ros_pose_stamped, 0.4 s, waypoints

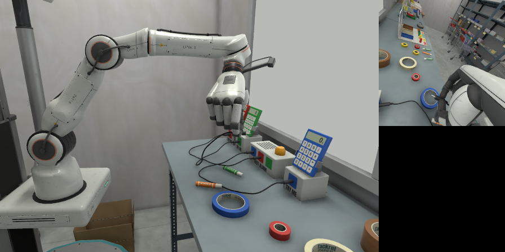R 662 -110 183, 10 -6 -99, -42 -91 1, 0, tips 24 54 153, 27 79 156, 9 64 89, -15 60 79, -31 59 72. Base. Camera 493 -757 401, 4 96 -27, 100 -4 0
pose: {position: {x: 0.6618, y: -0.1099, z: 0.1830}, orientation: {x: 0.975, y: -0.215, z: 0.053, w: 0.017}}
gripper: {position: 0.0000}
thumb: {thumb_x: 0.0243, thumb_y: 0.0544, thumb_z: 0.1533}
index: {index_x: 0.0271, index_y: 0.0786, index_z: 0.1557}
middle: {middle_x: 0.0091, middle_y: 0.0640, middle_z: 0.0891}
ring: {ring_x: -0.0146, ring_y: 0.0602, ring_z: 0.0794}
little: {little_x: -0.0312, little_y: 0.0592, little_z: 0.0721}
base: {forward: 0.0000, left: 0.0000, turn_left: 0.000}

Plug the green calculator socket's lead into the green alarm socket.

pose: {position: {x: 0.6881, y: -0.0542, z: 0.1036}, orientation: {x: 0.998, y: -0.030, z: 0.061, w: 0.002}}
thumb: {thumb_x: 0.0276, thumb_y: 0.0756, thumb_z: 0.1414}
index: {index_x: 0.0305, index_y: 0.0566, index_z: 0.1420}
ring: {ring_x: -0.0149, ring_y: 0.0607, ring_z: 0.0790}
little: {little_x: -0.0305, little_y: 0.0589, little_z: 0.0728}
base: {forward: 0.0002, left: 0.0000, turn_left: 0.000}
